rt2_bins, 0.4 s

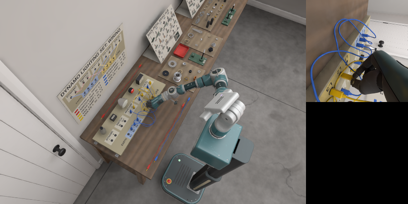R 528 -194 43, 82 3 -57, -5 100 -2, 0, tips 15 39 125, 16 54 126, 7 43 71, -10 40 63, -21 40 57. Base. Camera 161 444 1482, 21 -41 -89, -87 -49 2

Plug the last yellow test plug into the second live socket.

0 127 126 121 128 128 128 255 128 128 129 128 128 128 128 128 125 128 128 126 128 128 127 128 128 128
